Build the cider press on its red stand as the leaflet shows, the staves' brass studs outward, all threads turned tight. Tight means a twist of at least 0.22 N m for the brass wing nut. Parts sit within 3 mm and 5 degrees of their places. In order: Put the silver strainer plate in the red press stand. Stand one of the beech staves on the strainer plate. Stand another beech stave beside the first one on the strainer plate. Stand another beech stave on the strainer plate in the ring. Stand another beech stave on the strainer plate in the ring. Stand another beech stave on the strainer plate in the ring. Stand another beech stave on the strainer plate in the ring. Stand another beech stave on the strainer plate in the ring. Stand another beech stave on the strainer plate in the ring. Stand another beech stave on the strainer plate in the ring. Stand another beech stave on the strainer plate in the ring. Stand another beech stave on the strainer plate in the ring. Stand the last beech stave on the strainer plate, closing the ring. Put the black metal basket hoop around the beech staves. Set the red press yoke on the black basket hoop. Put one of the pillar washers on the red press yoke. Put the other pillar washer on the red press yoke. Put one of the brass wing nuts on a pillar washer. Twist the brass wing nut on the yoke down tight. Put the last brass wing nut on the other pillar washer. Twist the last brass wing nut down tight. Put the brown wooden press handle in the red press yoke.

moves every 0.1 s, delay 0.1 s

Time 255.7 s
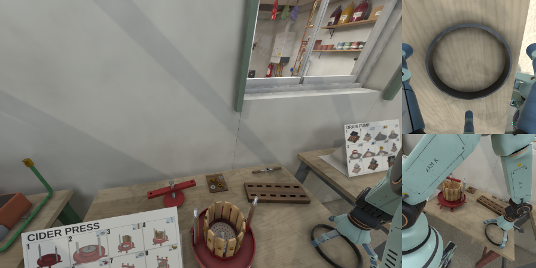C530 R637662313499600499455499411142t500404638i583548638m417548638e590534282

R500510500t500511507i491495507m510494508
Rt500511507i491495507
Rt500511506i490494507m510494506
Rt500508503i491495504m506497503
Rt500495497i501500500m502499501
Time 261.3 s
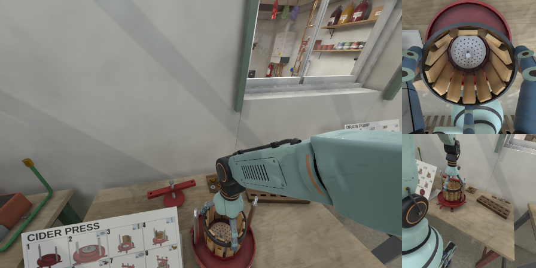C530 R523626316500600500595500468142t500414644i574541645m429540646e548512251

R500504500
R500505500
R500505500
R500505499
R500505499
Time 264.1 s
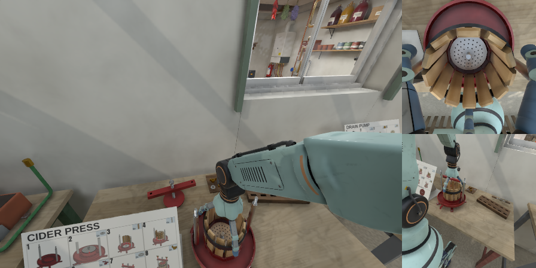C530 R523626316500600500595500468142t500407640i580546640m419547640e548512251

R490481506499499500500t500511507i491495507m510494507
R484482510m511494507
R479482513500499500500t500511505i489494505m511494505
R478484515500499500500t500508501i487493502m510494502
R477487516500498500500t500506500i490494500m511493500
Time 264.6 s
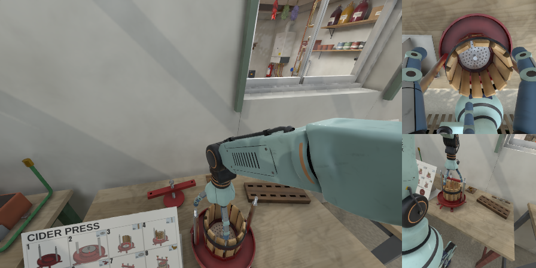C530 R514616322500600500595500469140t500421647i567539647m433539647e547513254

R476491518t500504500i490494500m510494500
R476495519500498501500t500504500i490494500m510494500
R477498520500498501500t500509500i490494500m510494500
R477501521t500510500i490494500m510494500
R477504521500498500500t500510500i490494500m510494500
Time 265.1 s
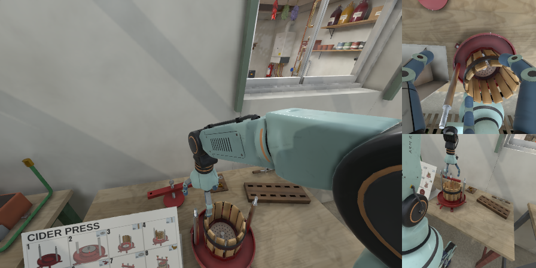C530 R502614333500600500596500472107t500433647i551530647m449529647e541516264

R478505521t500508500i490494500m510494500
R478504521501498500500t500508500i490494500m510494500
R477503522501497501500t500509500i490494500m510494500
R478501521500497501500t500510500i490494500m511494500
R478500521500498500500t500510500i490494500m511494500
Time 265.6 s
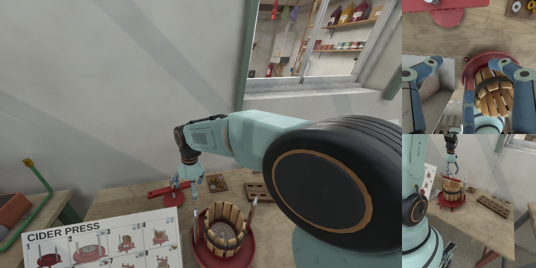C530 R489615344500600499597500477074t500447647i536521647m464520647e532523275

R477500521501498500500t500510500i489494500m511494500
R476502521t500511500i494497500m505497500
R477505520500498501500t500512500i495497500m505497500
R477507520t500513500i497498500
R478509519501499500500t500503499m502499499
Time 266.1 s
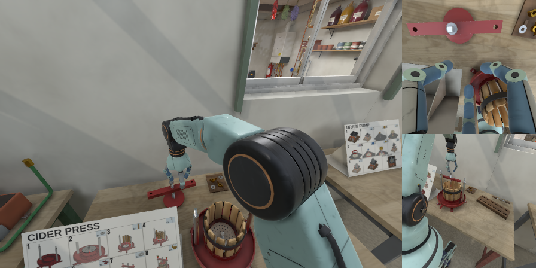C530 R477617356500600499598500480046t500465647i526515647m475514647e523533286

R478510519501499500500t500505498i492495497m507496497
R478511519t500502499i498499499m502499499
R480512518500499500500t500508499i493496498m507496498
R484511515t500511498i490494496m511494496
R489509510501499501500t500512496i487492494m513492494
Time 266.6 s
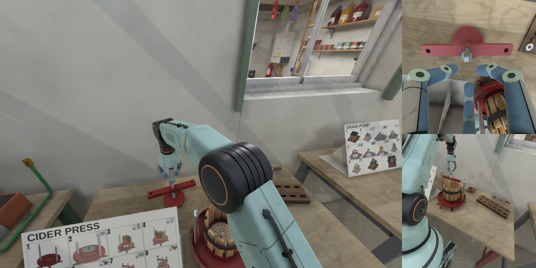C530 R466623365501600499598499482027t500474645i517510644m483509644e514547295

R495504504t500498502i507504503m492505503
Ri512507505m488507505
R500500500500500500500t500493503
hold
hold
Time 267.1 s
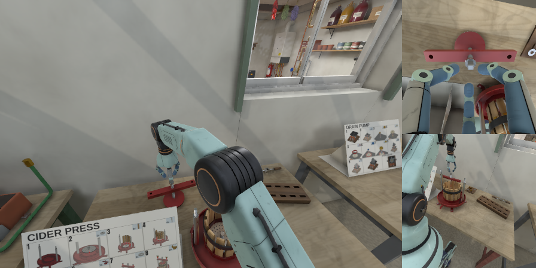C530 R465624366500600500598500483038t500472647i524513647m477513646e513549296

R501506502t500501500i499500500
R502514503i499500500
R501523502
R500528501
R500525500
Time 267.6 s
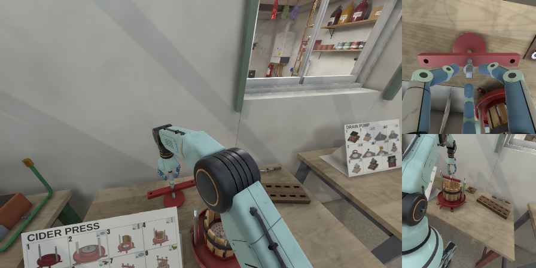C530 R465633367500600500598500482038t500473647i523513647m476514647e513551297

R500519500
R500509500
hold
hold
Rt500505500i496497500m504498500
R500500500
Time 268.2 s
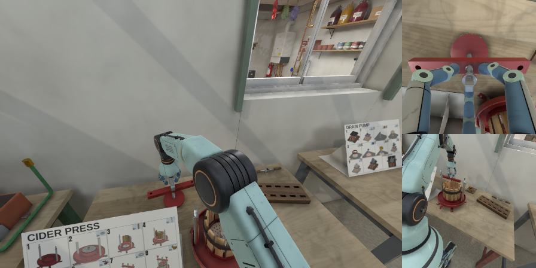C530 R465638367500600500598500482036t500474647i522513647m477513647e512552298

Rt500505500i495497500m504498500
Rt500505500i495498500m504497500
Rt500505500i495498500m504497500
Rt500505500i495497500m504497500
Rt500505500i495497500m505498500
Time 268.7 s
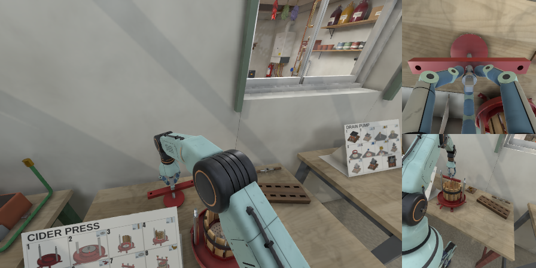C530 R465638367500600500598500482020t500483647i515509647m483509647e512552298

Rt500505500i495497500m505498500
Rt500505500i495497500m505498500
Rt500500499i499499500m505497500
Ri500500499m505497500
Rt500503499i496497498m501499499
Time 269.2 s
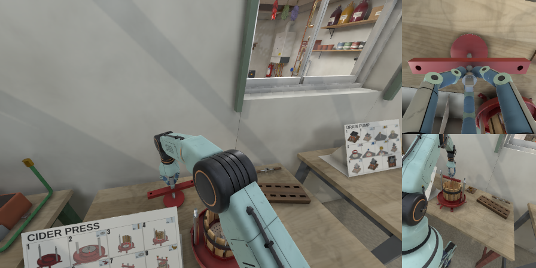C530 R465638367500600500598500482012t500485647i513507648m489506648e512552298

Rt500513495i484491491m511493492
Rt500520491i476486485m520489486
R500499500t500519490i476486484m521488486
R500492500
R500485500
R500478500t500520489i475484481m523487483
